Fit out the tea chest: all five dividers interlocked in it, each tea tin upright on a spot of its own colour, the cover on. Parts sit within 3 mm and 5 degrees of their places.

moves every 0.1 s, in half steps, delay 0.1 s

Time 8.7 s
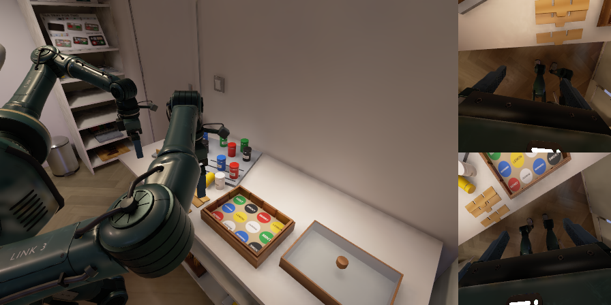C532 R481599368501600501546500411110e481555294 L422609425501600500546500411110e352539452

hold
B503498500
B512493501
B524486502
B535479503
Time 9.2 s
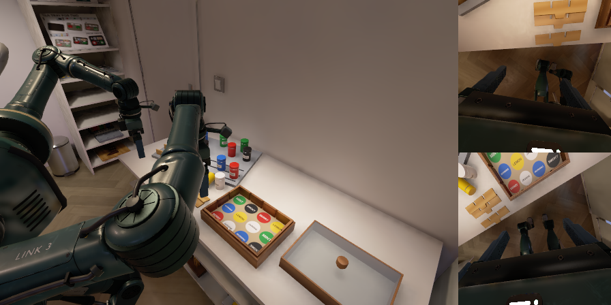C532 R488598368501600501546500411110e487555294 L429609425501600500547500412110e358540451

B544474503
B549471503
B551470504
B551470504
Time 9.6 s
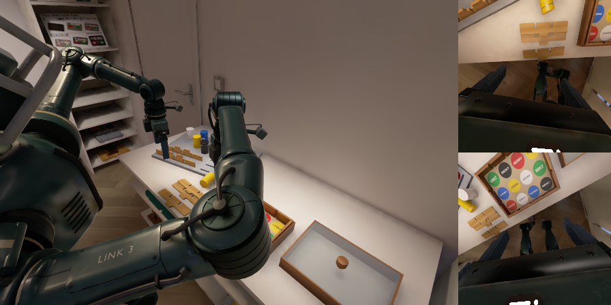C532 R510599368501600501547500412110e511555293 L451609424501600500548500412110e381539450

B548471503
B541475503
B533481503
B523487502
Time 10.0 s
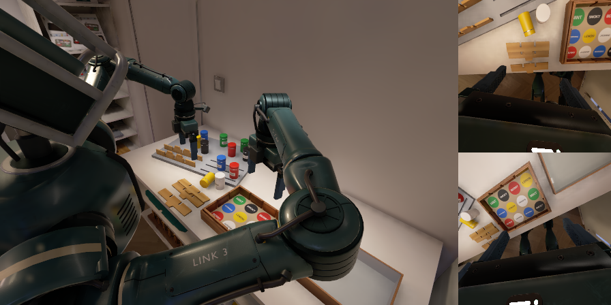C532 R533599368500600501548500412110e534555294 L473609424500600500548500413110e402539449

B511494501
hold
hold
hold
